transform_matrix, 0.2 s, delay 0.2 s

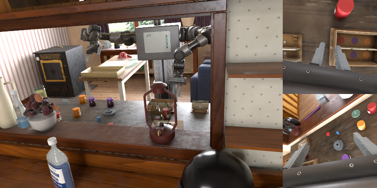R 446 -427 391, 80 14 -58, -12 -91 -39, 110. L 501 175 116, 39 -10 -91, -23 -97 0, 26. Camera 2032 355 753, -89 -25 -37, -23 97 -10
right matrix: 0.587 -0.120 0.800 0.446 -0.383 -0.912 0.144 -0.427 0.713 -0.391 -0.582 0.391; gripper: 0.110
left matrix: 0.891 -0.227 0.394 0.501 -0.206 -0.974 -0.095 0.175 0.406 0.004 -0.914 0.116; gripper: 0.026

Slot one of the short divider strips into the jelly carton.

right matrix: 0.587 -0.120 0.801 0.446 -0.383 -0.912 0.144 -0.427 0.713 -0.392 -0.582 0.391
left matrix: 0.913 0.102 0.396 0.502 0.092 -0.995 0.044 0.201 0.398 -0.004 -0.917 0.115
